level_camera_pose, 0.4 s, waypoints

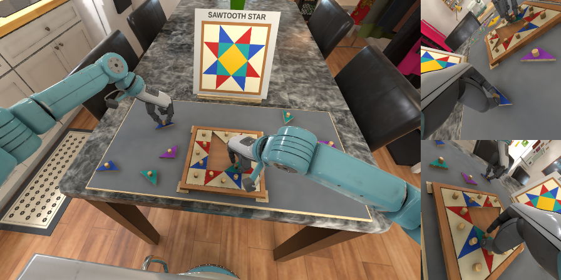R 75 464 281, -1 100 3, -50 -3 87, 9, tips 16 30 124, 15 64 126, 7 44 68. L -161 471 461, -1 100 0, -99 -1 -13, 1, tips 15 -34 124, 16 -56 125, 6 -44 71. Base. Camera 1418, 0 78 62, 100 0 0
R519616320499600503450497587009t500500500i500500500m500500500 L460618365499600500401499487001t500500500i500500500m500500500 B500500500

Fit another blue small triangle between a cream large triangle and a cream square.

R519612321499600503450497587010m500501503 L460612365499600500401499485000t501489497i502510496m500500496
